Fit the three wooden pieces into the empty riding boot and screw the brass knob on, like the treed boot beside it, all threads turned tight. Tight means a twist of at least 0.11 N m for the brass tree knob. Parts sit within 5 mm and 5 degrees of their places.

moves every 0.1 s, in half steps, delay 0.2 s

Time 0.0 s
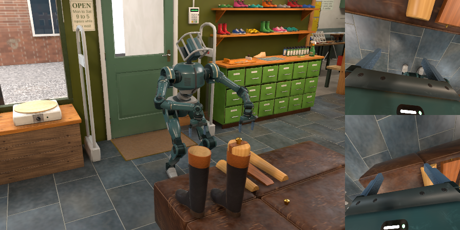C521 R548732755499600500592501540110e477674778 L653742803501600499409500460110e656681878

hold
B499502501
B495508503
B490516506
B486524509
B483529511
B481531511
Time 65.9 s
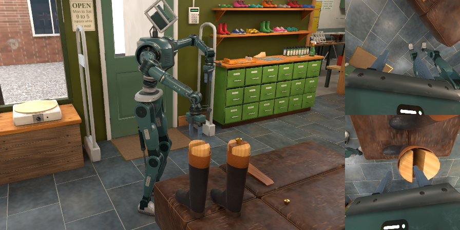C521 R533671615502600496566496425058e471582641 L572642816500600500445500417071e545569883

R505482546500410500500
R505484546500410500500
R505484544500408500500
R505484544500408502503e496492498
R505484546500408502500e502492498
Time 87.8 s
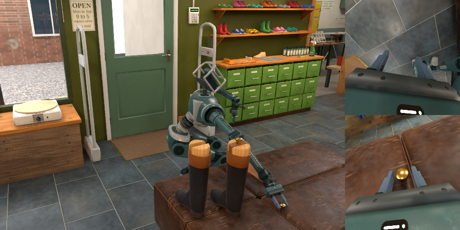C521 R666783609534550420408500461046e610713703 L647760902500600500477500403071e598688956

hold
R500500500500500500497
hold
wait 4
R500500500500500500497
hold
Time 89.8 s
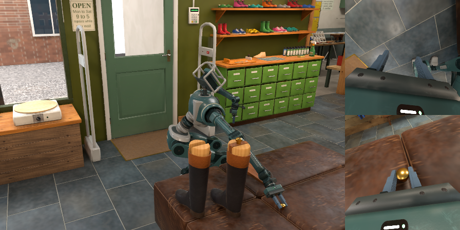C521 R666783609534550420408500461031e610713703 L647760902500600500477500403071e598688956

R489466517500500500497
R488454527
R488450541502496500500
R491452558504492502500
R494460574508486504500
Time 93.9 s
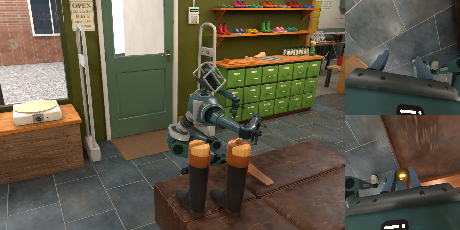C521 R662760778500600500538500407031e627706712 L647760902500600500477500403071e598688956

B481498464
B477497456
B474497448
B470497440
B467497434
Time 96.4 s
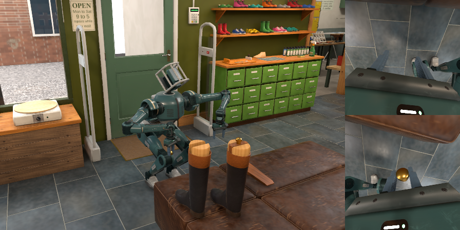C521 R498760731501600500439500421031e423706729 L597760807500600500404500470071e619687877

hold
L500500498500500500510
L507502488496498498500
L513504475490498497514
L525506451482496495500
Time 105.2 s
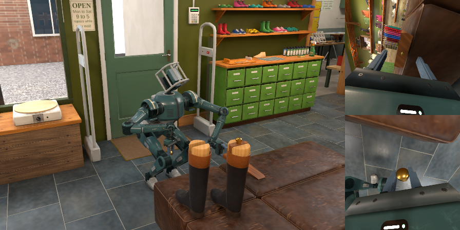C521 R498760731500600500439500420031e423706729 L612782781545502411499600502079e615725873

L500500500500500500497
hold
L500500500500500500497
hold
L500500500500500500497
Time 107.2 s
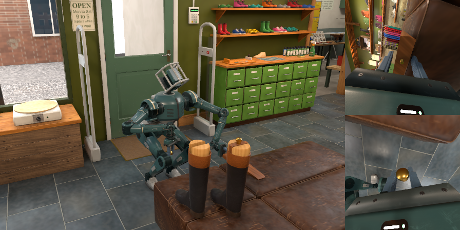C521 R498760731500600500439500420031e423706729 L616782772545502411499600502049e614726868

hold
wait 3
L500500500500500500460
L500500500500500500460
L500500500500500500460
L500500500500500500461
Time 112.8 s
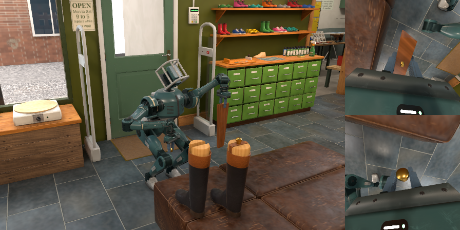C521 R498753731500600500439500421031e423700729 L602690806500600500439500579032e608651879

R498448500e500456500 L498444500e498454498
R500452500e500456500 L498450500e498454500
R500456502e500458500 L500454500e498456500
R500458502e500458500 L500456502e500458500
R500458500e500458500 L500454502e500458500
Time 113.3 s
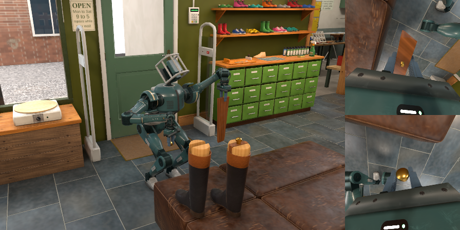C521 R498740731500600500439500420031e423688728 L602677806500600500439500579032e607639879

R500460500e500458500 L500456500e500458500
R500458500e500458500 L500454500e500458498
R500456500e500458500 L498454500e498456498
R500458500e500460500 L500456500e498458500
R498462500e500462500 L500458500e500460500
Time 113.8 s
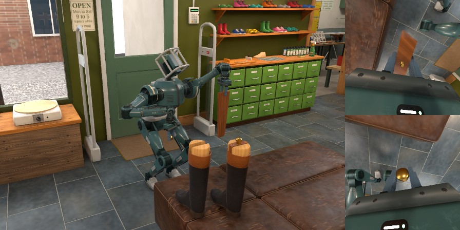C521 R498728731500600500439500420031e423676728 L602665806500600500439500579032e608628879

R500462500e500460500 L500458500e500460500
R500460500e500460500 L498458500e500460500
R500460500e500460500 L498458500e500458500
R500456500e500458500 L500454500e500456500
R500454500e500456500 L500450502e498454500
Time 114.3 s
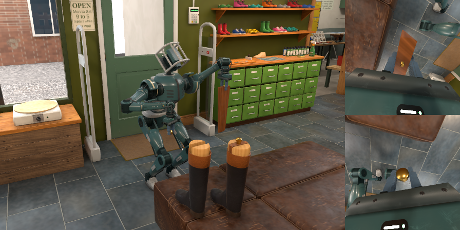C521 R498717731500600500439500421031e423665728 L602655806500600500439500579032e607617879

R500456500e500456500 L500452502e498456500
R498458502e500458500 L500456500e500458500
R498456502e500458500 L500454500e500458498
R500458500e500458500 L498454500e500458500
R500460500e500458500 L498456500e500458500
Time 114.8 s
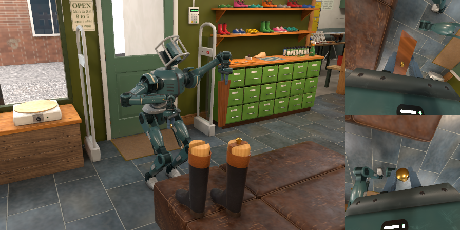C521 R498706731500600500439500420031e423654728 L602643806500600500439500579032e607605879

R500458500e500458500 L500456500e498456500
R500458500e500460500 L500456500e498458500
R500460500e500460500 L500456500e500460500
R500458500e500460500 L500456500e500458500
R500456500e500458500 L500454502e500456500
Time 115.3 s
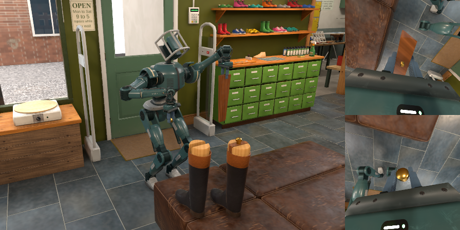C521 R498694731500600500439500421031e423642728 L602632806500600500439500579032e607594879

R498456500e500456500 L498454502e500456500
R498456500e500456500 L498452500e498456498
R500460500e500460500 L500456500e498458498
R500462500e500462500 L500458500e500460500
R500458500e500460500 L500458500e500458500
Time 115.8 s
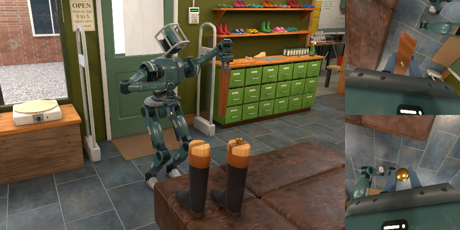C521 R498683731500600500439500420031e423631728 L602620806500600500439500579032e607582879

R500454500e500456500 L498454500e498456500
R500458502e500458500 L498454500e498458500
R500462502e500462500 L500458500e500460500
R500460500e500460500 L500456500e500458500
R500458500e500458500 L500456502e500458500
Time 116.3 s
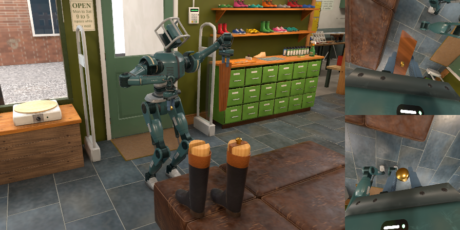C521 R498672731500600500439500421031e423620728 L602609806500600500439500579032e607571879

R498460500e500458500 L498458502e500458500
R498468500e498460500 L498464500e500460500
R500474500e500468500 L500472500e500466500
R500480500e500480500 L500478500e500478500
R500486500e500488500 L500484500e500488500
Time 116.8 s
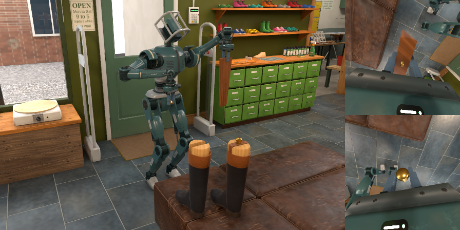C521 R498662731500600500439500420031e423609729 L602599806500600500439500579032e608560879

hold
hold
hold
R500494500 L500490500
R500482500e500484500 L498480502e500482500
R498466502e500466500 L498464502e500464500
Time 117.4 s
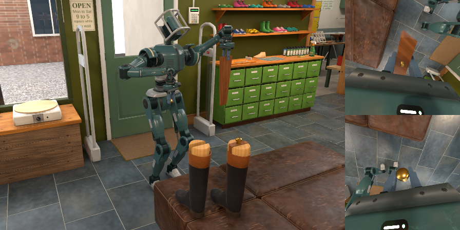C521 R498660731500600500439500420031e423606729 L602598806500600500439500579032e608557879

R498454502e500456500 L498450500e498454500
R498448500e500456500 L500444500e496454498
R500450500e500458500 L500448500e498458498
R500456500e500460500 L500454500e500460498
R500460500e500460500 L500458502e500460500
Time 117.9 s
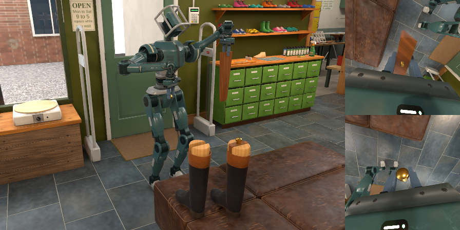C521 R498651731500600500439500420031e423597729 L602588806500600500439500579032e607548879

R500466500e500460500 L498462502e500460500
R500480502e500470500 L498476500e502468500
hold
hold
hold
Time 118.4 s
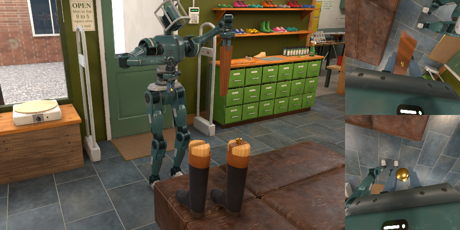C521 R498641731500600500439500420031e423587729 L602578806500600500439500579032e608538879

hold
hold
hold
B501498500
B501496500
B501494500
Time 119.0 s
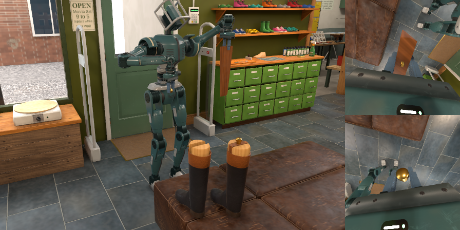C521 R498641731500600500439500420031e423587729 L602579806500600500439500579032e608538879

B501493500
B502491500
B503489500
B503487500
B503485500
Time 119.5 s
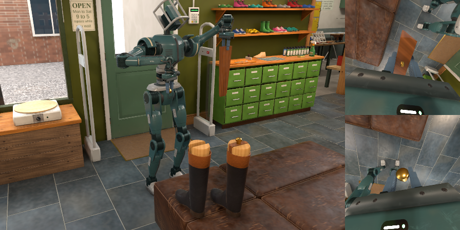C521 R496641729500600500439500420031e421587726 L600579803500600500439500579032e606538877

R498498500 B503483500
B504481500
B504480500
B504478500
B505477500
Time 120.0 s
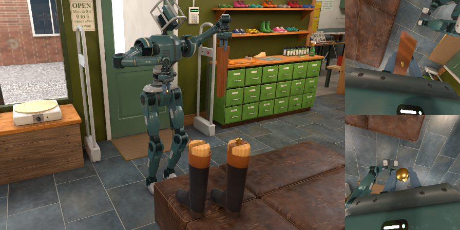C521 R490641722500600500439500420031e415587719 L594579797500600500439500579032e600538870

B505475500
B506474500
B506472500
B506471500
B506469500
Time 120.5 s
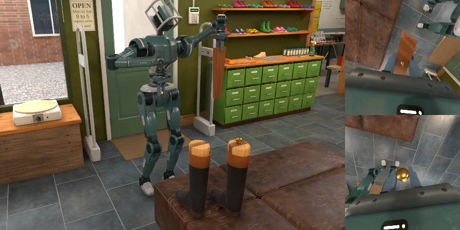C521 R482641712500600500439500420031e406587709 L585579786500600500439500579032e591538860

B506468500
B507467500
B507466500
B507465500
B508464500
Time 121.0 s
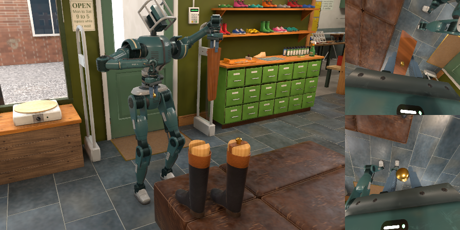C521 R470641699500600500439500420031e395587696 L574579773500600500439500579032e580538847

B508463500
B508462500
B508462500
B508462500
B508461501
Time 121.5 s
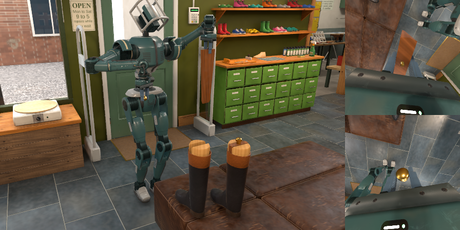C521 R457641683500600500439500420031e382587681 L561579758500600500439500579032e567538831

B508460501
B508459500
B508459499
B508460500
B509460500
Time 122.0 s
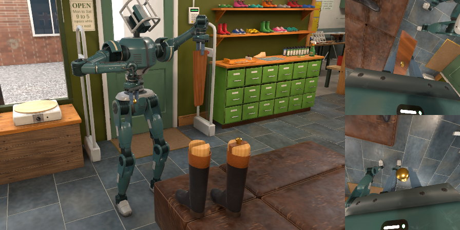C521 R443641666500600500439500420031e368587664 L546579741500600500439500579032e552538815

B509460500
B508459500
B508459500
B508460500
B508461500
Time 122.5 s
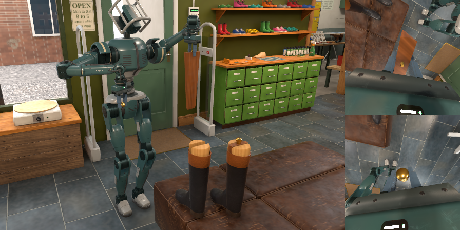C521 R428641649500600500439500420031e353587647 L532579724500600500439500579032e537538797

B508461500
B508462500
B508462500
B508463500
B508464500
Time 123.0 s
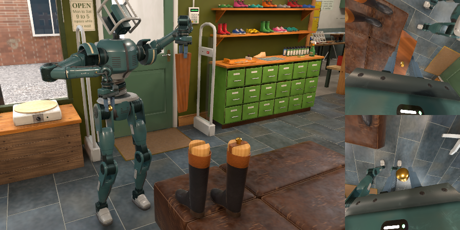C521 R414641632500600500439500420031e338587630 L517579707500600500439500579032e523538781

B507465500
B507465500
B507466500
B507468500
B506470500
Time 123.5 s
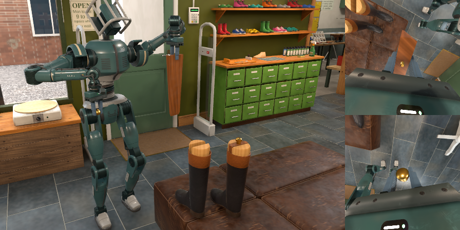C521 R400641617500600500439500420031e325587614 L504579692500600500439500579032e510538765

B506471500
B506472500
B506473500
B505474500
B505476501
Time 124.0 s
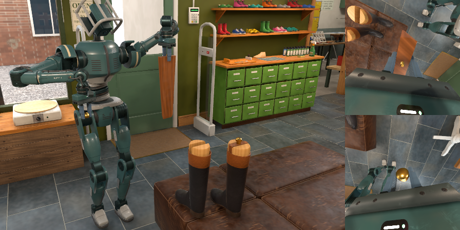C521 R389641604500600500439500420031e314587602 L493579679500600500439500579032e499538752

B504478501
B504479500
B504481499
B504483500
B503485500
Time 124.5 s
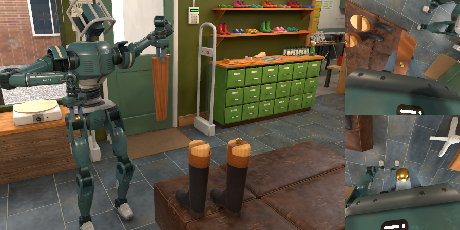C521 R381641594500600500440500420031e306587592 L484579669500600500439500579032e490538743

B503486500
B502488500
B502490500
B502492500
B501494500
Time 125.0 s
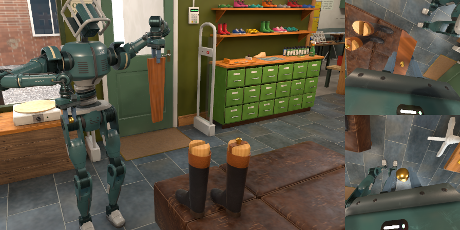C521 R375641588500600500439500420031e300587585 L479579663500600500439500579032e485538736

B501496500
hold
B502498501
B510496505
B522492510
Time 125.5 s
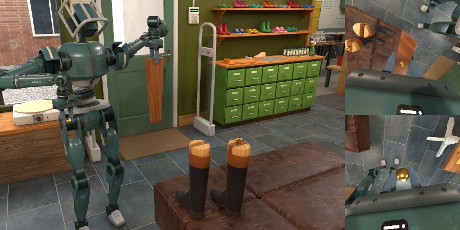C521 R373641586500600500439500420031e298587583 L477578660500600500439500579032e483538734

B535488514
B545484518
B553482522
B557480524
L500496500 B559480525
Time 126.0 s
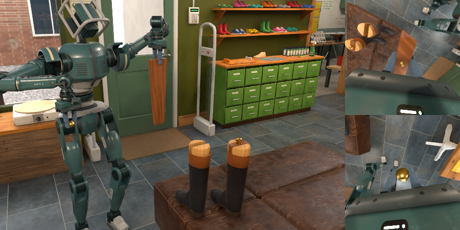C521 R383641572500600500443500418031e308587566 L483579651500600500436500576032e486538725

B558480524
B554482522
B547484520
B537487516
B527490512
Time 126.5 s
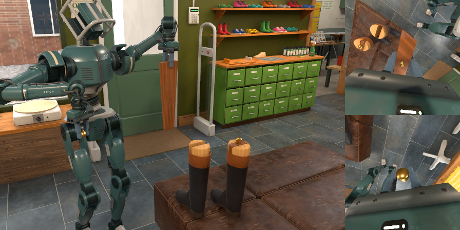C521 R406641543500600500450500413031e332587531 L499579631500600500429500570032e495538705

B515494507
hold
hold
hold
hold
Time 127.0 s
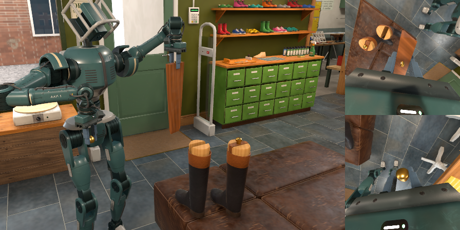C521 R416641532500600500454500411031e342587516 L506579623500600500426500567032e499538697

hold
hold
hold
L506498496500502500500
L519498489500506500500
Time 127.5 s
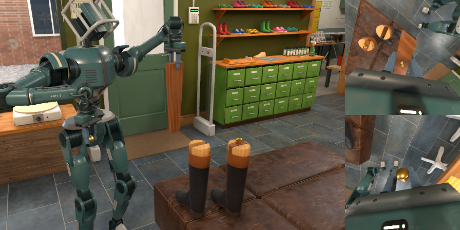C521 R416641532500600500454500411031e342587517 L505579623500600500426500568032e498538697

L535498478500510500500
L550498471500514500500
L562498463500516500500
L570498460500518500500e507498446
L575498458500520500500e505498440
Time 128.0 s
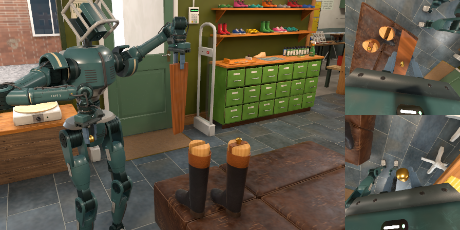C521 R416641532500600500454500411031e342587517 L512579619499600500431500573032e500539692

L573498458500522498500e508504436
L564498460498520498500e506506438
L556498467498516498500e503506444
L539496478500510500500e501506456
L523496487500506500500e500502470
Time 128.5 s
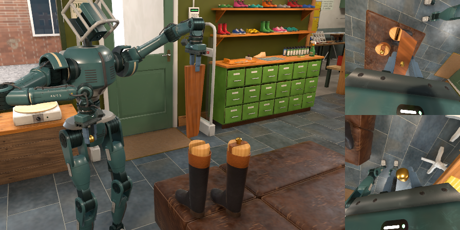C521 R416641532500600500454500411031e342587517 L532579608499600500446500584032e502540675

L510496493
hold
hold
hold
hold
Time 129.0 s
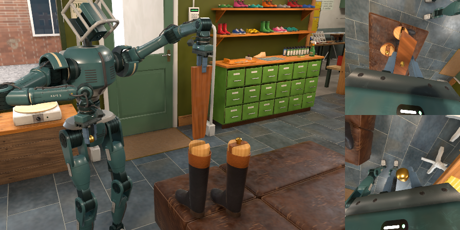C521 R416641532500600500454500411031e342587517 L538580604499600500451500587032e503541668

L498500498
L498508496
L498524494
L498540496500502500500
L498562498
L498580498502500500500e514526509
L498592500e514528507
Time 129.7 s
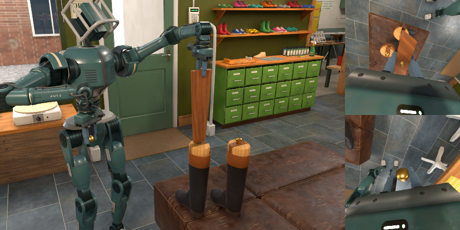C521 R416641532500600500454500411031e342587517 L538585603500600500451500587032e504543669

L498596500e514532507
L498598502e514536505
L500598502e512536501
L500596502e512538497
L500596502e510538495
